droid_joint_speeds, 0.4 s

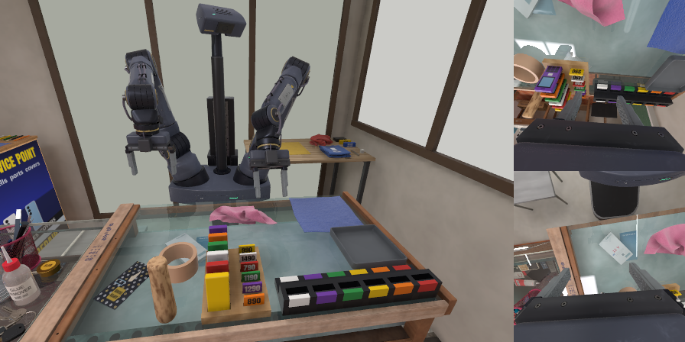R joints -51 10 -39 103 -14 74 17, 387 -182 1101, 0 0 -100, 0 100 0, 110. L joints -8 14 10 109 -52 39 50, 519 175 1083, 57 3 -82, -6 100 0, 65. Torso joints 529. Base. Camera 1099 83 1405, -91 8 -40, 8 100 2

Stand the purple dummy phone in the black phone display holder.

[0.00, 0.00, 0.00, 0.00, 0.00, 0.00, 0.00, 0.00, -0.35, 0.38, 0.01, -0.22, -0.24, 0.17, 0.49, 0.42, 0.000, 0.000, 0.000, 0.000]
